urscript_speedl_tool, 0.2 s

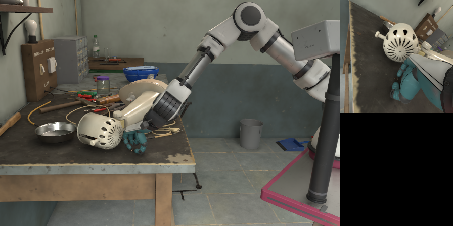R -114 459 982, -7 100 6, -76 -10 65, 9, tips 18 31 106, 17 67 108, 7 44 74, -10 40 66. Camera 457, 1 30 95, 100 -3 0

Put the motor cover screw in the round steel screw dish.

speedl(in_tool([0.002, -0.002, -0.001, 0.00, 0.00, 0.00]), a=5)
rq_move(235)
set_thumb([0.001, 0.010, -0.002])
set_index([0.003, -0.016, -0.002])
set_middle([0.000, 0.000, 0.000])
set_ring([0.000, 0.000, 0.000])
